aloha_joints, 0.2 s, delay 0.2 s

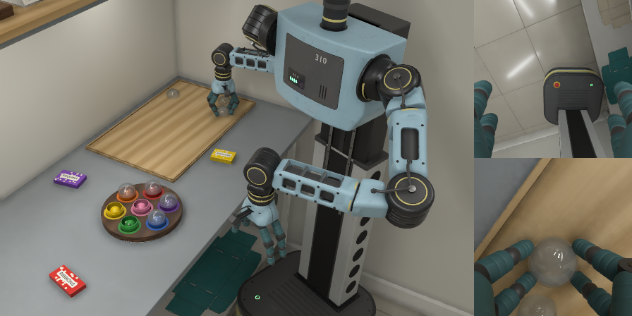R joints -50 -5 69 115 44 -88 -34, -8 -514 26, 0 0 -100, 89 -46 0, 35, tips 18 -26 131, 19 26 131, -19 25 131, -19 -25 131. L joints 56 45 -72 113 -114 93 -26, 410 150 135, 0 0 -100, 0 -100 0, 112, tips 19 66 131, 19 -66 131, -19 -66 131, -19 66 131. Torso joints 776. Base. Camera 1042 808 1051, -52 -61 -59, -77 64 2
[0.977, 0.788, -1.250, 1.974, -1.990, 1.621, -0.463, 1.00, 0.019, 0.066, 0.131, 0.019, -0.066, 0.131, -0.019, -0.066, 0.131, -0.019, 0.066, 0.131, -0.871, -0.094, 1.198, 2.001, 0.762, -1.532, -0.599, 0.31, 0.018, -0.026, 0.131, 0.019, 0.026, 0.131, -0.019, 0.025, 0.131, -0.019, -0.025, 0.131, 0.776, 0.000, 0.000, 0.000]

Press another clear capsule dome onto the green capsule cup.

[0.977, 0.788, -1.250, 1.974, -1.990, 1.621, -0.463, 1.00, 0.019, 0.066, 0.131, 0.019, -0.066, 0.131, -0.019, -0.066, 0.131, -0.019, 0.066, 0.131, -0.902, -0.092, 1.238, 2.102, 0.807, -1.615, -0.560, 0.18, 0.018, -0.021, 0.130, 0.019, 0.018, 0.129, -0.019, 0.019, 0.129, -0.019, -0.018, 0.129, 0.776, 0.000, 0.000, 0.000]
